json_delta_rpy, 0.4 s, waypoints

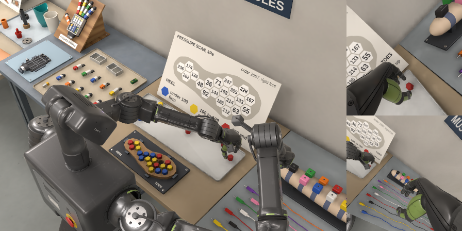R 423 -332 359, -18 3 -98, 98 -2 -18, 38, tips 15 21 124, 24 73 125, 6 73 125, -10 40 66, -21 39 59. L 612 -66 43, 0 0 -100, -98 18 0, 19, tips 15 -23 125, 15 -71 126, 7 -44 74, -10 -40 66, -21 -39 59. Base. Camera -285 -708 1373, 48 51 -71, 70 -71 -4

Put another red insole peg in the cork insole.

{"right": {"position": {"x": 0.0, "y": -0.2, "z": -0.1}, "thumb": {"thumb_x": 0.0, "thumb_y": 0.1, "thumb_z": 0.0}, "index": {"index_x": -0.3, "index_y": 0.6, "index_z": -0.2}, "middle": {"middle_x": -0.1, "middle_y": 0.0, "middle_z": -0.3}, "ring": {"ring_x": -0.1, "ring_y": 0.3, "ring_z": -0.3}, "little": {"little_x": 0.2, "little_y": 0.1, "little_z": -0.4}}, "left": {"position": {"x": 2.3, "y": -1.0, "z": -14.6}, "rotation": {"roll": 0.0, "pitch": 0.0, "yaw": -1.5}, "grip": 0.10, "thumb": {"thumb_x": 0.0, "thumb_y": -7.0, "thumb_z": 0.0}, "index": {"index_x": 0.0, "index_y": 7.0, "index_z": 0.1}, "middle": {"middle_x": 0.0, "middle_y": -0.1, "middle_z": 0.1}, "ring": {"ring_x": 0.0, "ring_y": -0.1, "ring_z": 0.0}, "little": {"little_x": 0.2, "little_y": 0.1, "little_z": 0.1}}}
